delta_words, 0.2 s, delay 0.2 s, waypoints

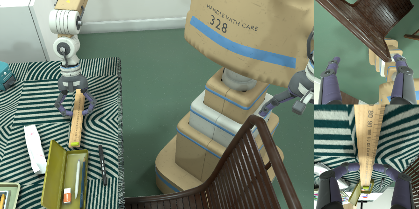R -265 791 692, 4 93 -38, 100 0 9, 27, tips 0 -23 130, 0 21 131. L 293 527 426, 0 100 0, -77 0 64, 126, tips 0 75 146, 0 -74 147. Camera 815, 0 73 68, 100 0 0

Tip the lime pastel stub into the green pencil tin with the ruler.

R up 5 near 25 tipaway 3 cw 1 close 14t500508496i500488494 L right 0
